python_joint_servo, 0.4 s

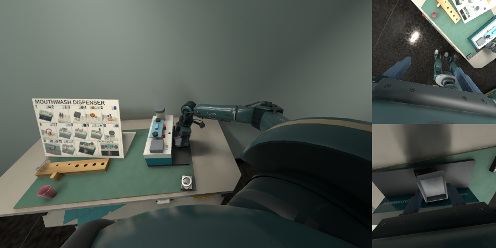R joints 54 54 -69 88 -103 70 -34, 491 -290 85, 8 19 -98, -90 44 1, 60. L joints -16 146 43 76 142 -110 26, 392 278 620, 0 0 -100, 0 -100 0, 110. Torso joints 483. Base. Head -35 42. Camera 98 -48 618, 61 -43 -67, -57 -82 0
right.servo_j([0.938, 0.941, -1.208, 1.537, -1.806, 1.228, -0.586])
right.gripper.move(0.060)
left.servo_j([-0.286, 2.557, 0.749, 1.322, 2.474, -1.923, 0.457])
left.gripper.move(0.110)
torso.move(0.483)
base.move(0.000, 0.000, 0.000)
head.move(-0.611, 0.733)

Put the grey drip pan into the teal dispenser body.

right.servo_j([0.922, 0.889, -1.210, 1.434, -1.839, 1.182, -0.519])
right.gripper.move(0.052)
head.move(-0.610, 0.732)
